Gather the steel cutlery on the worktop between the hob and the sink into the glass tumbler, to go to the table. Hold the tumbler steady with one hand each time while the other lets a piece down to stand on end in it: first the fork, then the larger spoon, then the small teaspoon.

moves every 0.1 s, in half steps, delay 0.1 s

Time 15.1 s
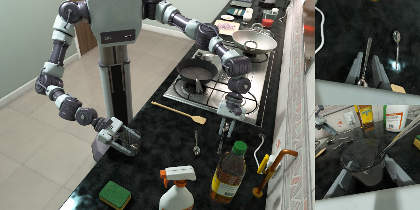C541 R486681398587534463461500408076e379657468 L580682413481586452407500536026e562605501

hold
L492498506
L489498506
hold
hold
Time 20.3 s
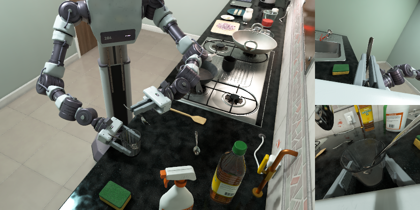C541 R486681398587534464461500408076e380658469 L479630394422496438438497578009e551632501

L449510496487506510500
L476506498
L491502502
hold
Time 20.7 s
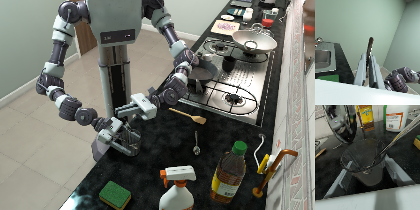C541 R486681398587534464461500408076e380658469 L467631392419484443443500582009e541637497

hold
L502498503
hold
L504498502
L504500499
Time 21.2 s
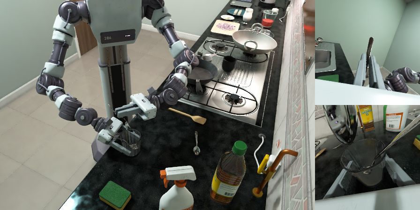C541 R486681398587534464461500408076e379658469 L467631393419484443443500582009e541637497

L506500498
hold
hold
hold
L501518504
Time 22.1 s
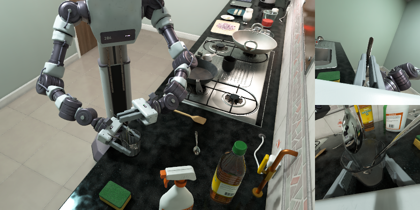C541 R486681398587534463461500408076e379658469 L468639392419484443443500582009e539639498

L500564507
L502548506
L502532506500500500517
L501514504
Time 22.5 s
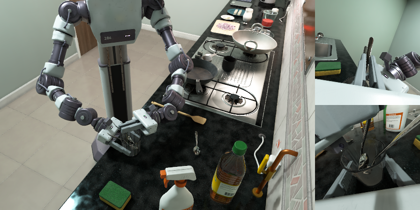C541 R486681398587534463461500408076e379658469 L469653393419484443443500582009e535644498

L500504503
hold
hold
hold
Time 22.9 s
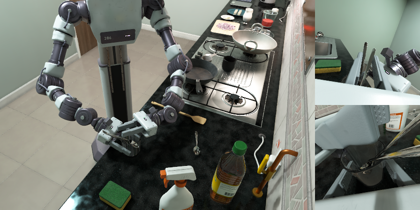C541 R486681398587534463461500408076e379658469 L469655393419484443443500582026e534644498

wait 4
L500498503
hold
hold
L521492517503500500500
L543486530506496498500
L565490536514488492500
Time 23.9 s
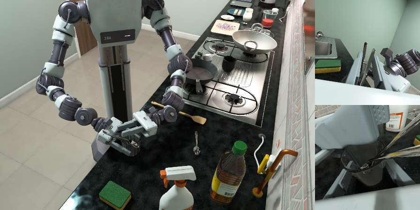C541 R486681398587534464461500408076e380658469 L470655394419484443443500582026e536644499

L576496537522482486500e577502562
L582502535526478485500e575494561
L580508532526478485500e566484553
L578514526526480485500e557476542
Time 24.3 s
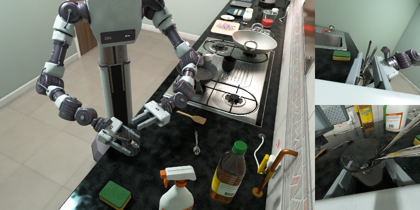C541 R486681398587534463461500408076e379658469 L485654401426500433433494574026e552645512

L579516525528480484500e550472535
L580518522527478482500e544468532
L583518522527478482500
L581524524528478484500
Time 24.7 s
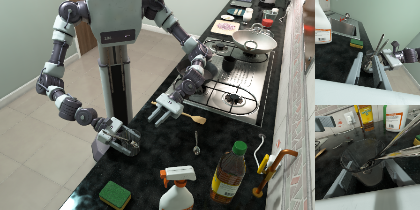C541 R486681398587534463461500408076e379658469 L502657406439522424421489561026e564639522

L583522522528478484500
L581522524528478484500
L582522525528478484500
L582524525528478484500
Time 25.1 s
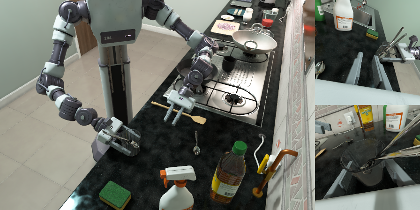C541 R486681398587534463461500408076e379658469 L519662411455544422411489545026e571631526

L583526522527478482500
L580532522528478484500
L577536519528478484500
L574544514528478484500
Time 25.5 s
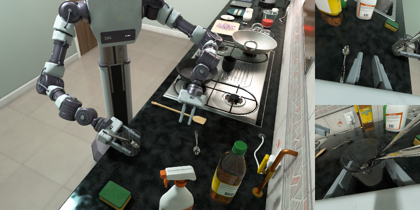C541 R486681398587534463461500408076e379658469 L538669416476565428404493526026e575623526

L566550507525480483500
L548550504519484488500
L530542500512490493500
L514526499
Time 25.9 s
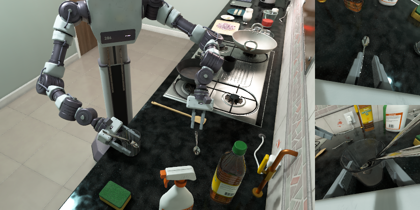C541 R486681398587534463461500408076e379658469 L550678417490576436401499514026e573622522

hold
hold
hold
hold
hold
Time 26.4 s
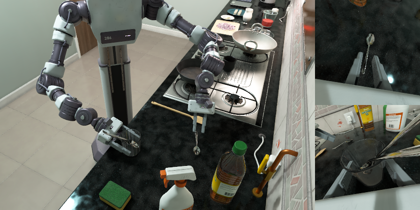C541 R486681398587534463461500408076e379658469 L552681416492578438401500512026e572622521

L496500501
hold
hold
hold
L498512497
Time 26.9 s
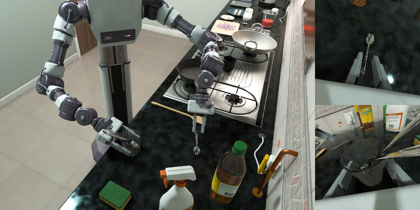C541 R486681398587534463461500408076e379658469 L552682416492578438401500512026e572622521

L497526492500500500495
L494538489
L496538488
L497532490499500498500
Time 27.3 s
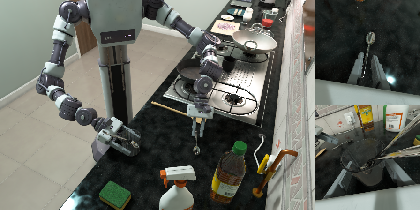C541 R486681398587534463461500408076e379658469 L551688414492578438401499512021e570625519

L497522492
hold
hold
L500498503
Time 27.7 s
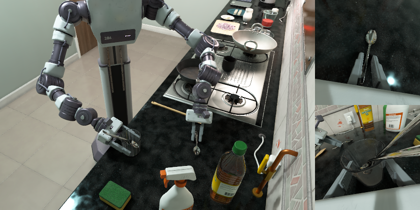C541 R486681398587534463461500408076e379658469 L551692413493578438401500512021e568627518

L500498503500500500479
hold
hold
hold
hold
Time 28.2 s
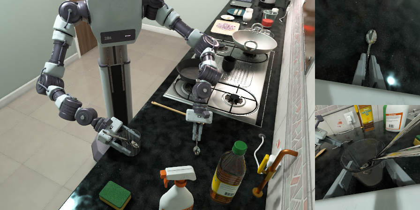C541 R486681398587534463461500408076e379658469 L551692413493578438401500512007e568627518

hold
hold
hold
L491480502504494505500
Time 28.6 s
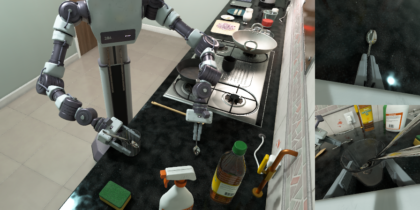C541 R486681398587534463461500408076e379658469 L551692413493578438401500512006e568627518

L482462503506488508500
L474448502508480514500
L468450504512474519500
L462448504514472522500
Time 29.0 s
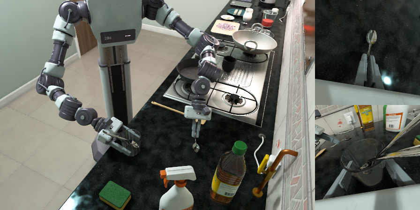C541 R486681398587534463461500408076e379658469 L548686413493580440400494504006e568625516

L462450504516472521500
L458450502516470521500
L456452501516470521500
L452456499516470521500e471460452
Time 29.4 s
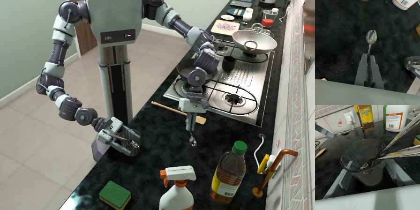C541 R486681398587534463461500408076e379658469 L539674413492585448405478478006e563618506

L452458499516470521500e475446454
L449460499514470522500e474444457
L449462499513472520500e472448461
L448466497513472520500e470444460
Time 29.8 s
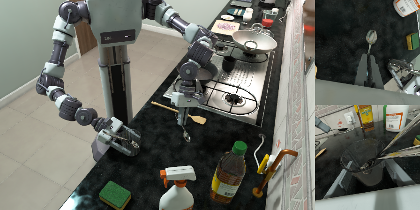C541 R486681398587534463461500408076e379658469 L530667413490589455414469459006e560610500

L446468496514470522500e466448463
L448470494514470522500e465448464
L450472493514470522500e463452465
Re506498495 L450474493513470520500e459456469
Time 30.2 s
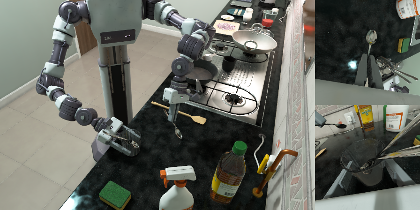C541 R486681398587534463461500408076e379658469 L519660411485591461431463438006e554599493

Re505496496 L450474493513472520500e458460472
L451474492513472520500e458458474
L454474490514472522500e460460478
L457474490514470522500e457466477
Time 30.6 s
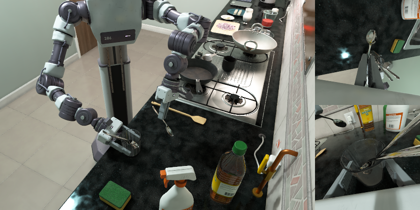C541 R486681398587534463461500408076e379658469 L509655409479592467451461422006e547590488

L457476490514470522500e460470480
L457478490513472520500e457476480
L460478490513472520500
L462478489513470520500
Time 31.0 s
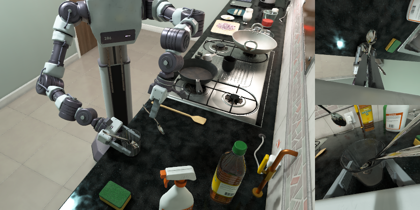C541 R486681398587534463461500408076e379658469 L500651406472592472475465410006e539583484

L462482489513470520500e459488483
L463484488513470520500
L466484488513472520500
L466488491514472522500
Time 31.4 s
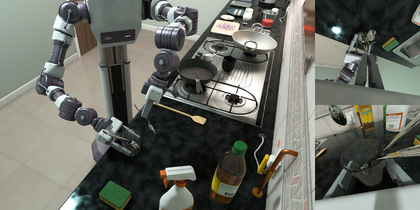C541 R486681398587534463461500408076e379658469 L492647403465590474500472404006e532581481

L468492491514470522500
L468496491514470522500
L470498490513470520500
L471502492513472520500
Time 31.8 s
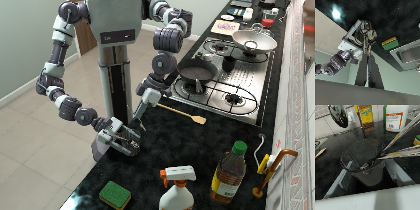C541 R486681398587534463461500408076e379658469 L485645400456586475525485404006e526583479

L475506494512474519500
L476510498509478516500
L480510500507484510500
L488506504504492505500
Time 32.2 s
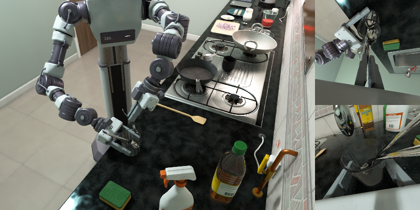C541 R486681398587534463461500408076e379658469 L479646398450582473544497410006e524587478

hold
hold
hold
hold
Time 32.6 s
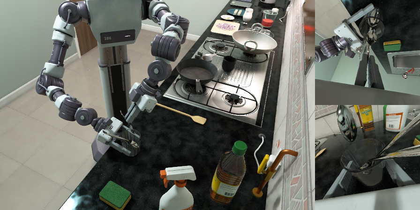C541 R486681398587534463461500408076e379658469 L477647398449582473547500412006e523588477

hold
hold
L503498510
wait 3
L499504506
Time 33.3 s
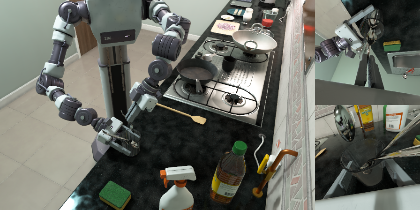C541 R486681398587534463461500408076e379658469 L478647398449582473547500412006e524588478

L502520506
L503540508
L506562508
L506572508
